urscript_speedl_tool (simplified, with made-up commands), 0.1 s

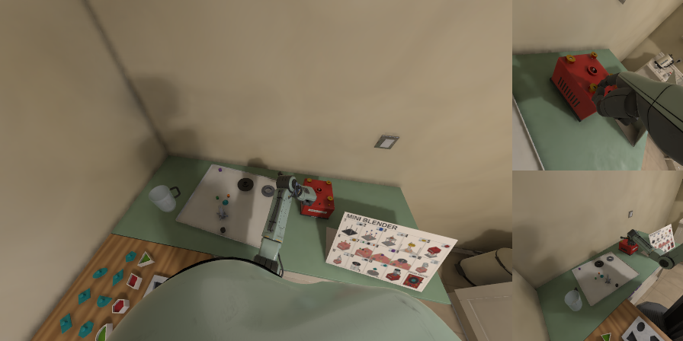R 242 808 470, 0 100 0, 98 0 21, 0, tips 42 93 114, 38 135 143, 7 48 77, -13 45 71. Base. Head -29 49. Camera 952, 0 76 65, 100 0 0

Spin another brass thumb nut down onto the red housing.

speedl(in_tool([0.096, -0.110, 0.003, 0.00, 0.00, 0.00]), a=5)
rq_move(255)
set_thumb([0.000, 0.000, 0.000])
set_index([0.000, 0.000, 0.000])
set_middle([0.000, 0.000, 0.000])
set_ring([0.000, 0.000, 0.000])
set_base([0.000, 0.000, 0.00])
set_head([0.00, 0.00])
